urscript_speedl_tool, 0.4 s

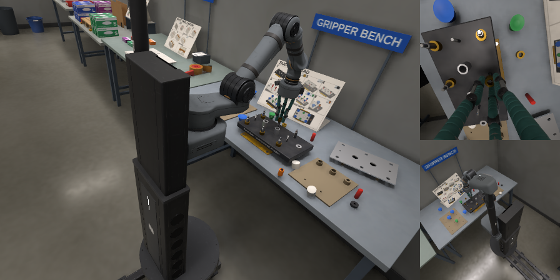R 420 642 1102, 0 100 0, 38 0 93, 24. Base. Camera 748, 5 59 80, 100 -8 0

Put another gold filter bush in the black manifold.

speedl(in_tool([-0.001, 0.000, 0.067, 0.00, 0.00, 0.00]), a=5)
rq_move(219)
set_base([0.000, 0.000, 0.000])
